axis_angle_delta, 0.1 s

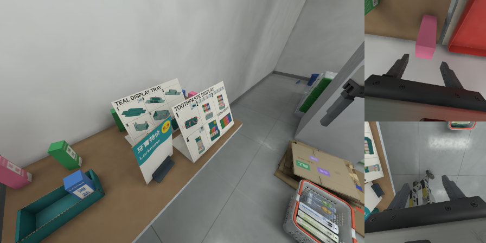R 331 -388 1168, 0 0 -100, -50 -86 0, 75. L 355 701 988, 39 31 -87, -62 78 0, 74. Base. Head 0 40. Camera 125 0 1355, 77 0 -64, 0 -100 0

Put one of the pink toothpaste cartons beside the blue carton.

right position: 0.0 0.0 0.0
left position: 0.4 -0.2 -1.5; rotation: 0.00 0.00 1.00 3.0
base: 0.0 0.0 0.0
